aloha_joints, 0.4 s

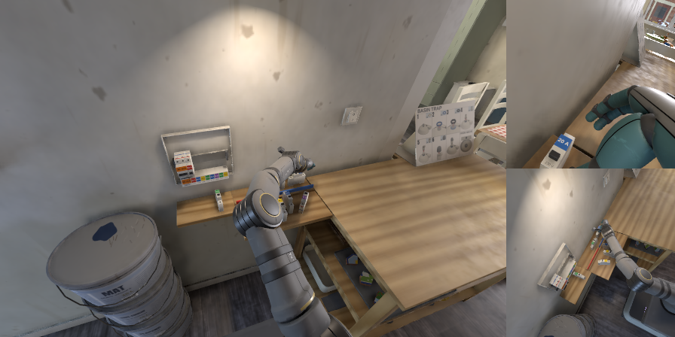R joints -16 63 -63 73 37 27 61, 639 -274 958, 47 -5 -88, 7 -99 10, 59, tips 12 3 105, 17 75 105, 3 75 105. Torso joints 542. Base. Head -17 38. Camera 22 133 1526, 75 -23 -62, -29 -96 0
[-0.285, 1.104, -1.105, 1.277, 0.647, 0.474, 1.072, 0.73, 0.012, 0.003, 0.105, 0.017, 0.075, 0.105, 0.003, 0.075, 0.105, 0.542, 0.000, 0.000, 0.000, -0.297, 0.672]

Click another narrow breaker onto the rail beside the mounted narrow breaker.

[-0.222, 1.229, -1.076, 1.151, 0.664, 0.464, 1.137, 0.68, 0.012, 0.005, 0.105, 0.017, 0.073, 0.105, 0.003, 0.074, 0.105, 0.542, 0.000, 0.000, 0.000, -0.294, 0.671]
